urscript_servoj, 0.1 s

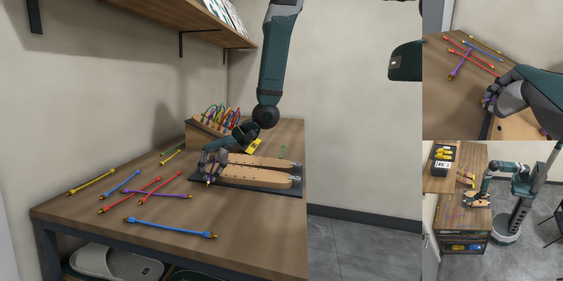R joints -22 72 104 -42 21, 558 233 25, 9 27 -96, 99 9 12, 3, tips 16 37 123, 24 55 125, 6 56 125. Torso joints 806. Base. Camera 219 822 307, 48 -84 -25, -87 -50 1
servoj([-0.3896, 1.2574, 1.8089, -0.7311, 0.3726])
rq_move(246)
set_thumb([0.016, 0.037, 0.123])
set_index([0.024, 0.055, 0.125])
set_middle([0.006, 0.056, 0.125])
set_torso([0.806])
set_base([0.000, 0.000, 0.0000])

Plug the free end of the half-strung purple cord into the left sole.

rq_move(255)
set_thumb([0.017, 0.050, 0.119])
set_index([0.022, 0.048, 0.123])
set_middle([0.006, 0.049, 0.122])
set_base([0.000, 0.000, -0.0006])
